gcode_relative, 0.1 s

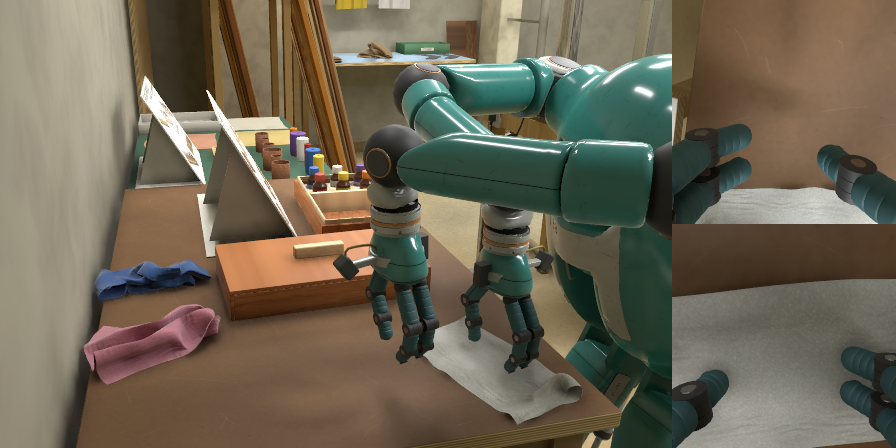R 356 147 30, 1 1 -100, -23 97 0, 68, tips 0 -43 145, 12 43 146, -12 43 147. L 518 188 87, -5 2 -100, 20 -98 -3, 40, tips 0 29 145, 12 -28 146, -12 -28 146. Base. Camera 784 855 502, -25 -91 -34, -96 27 0

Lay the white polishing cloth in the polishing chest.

T1 G91 G1 X-0.7 Y-0.4 Z-1.0
T2 G91 G1 X0.0 Y0.0 Z0.0 A0.0 B0.0 C0.0 S39.5
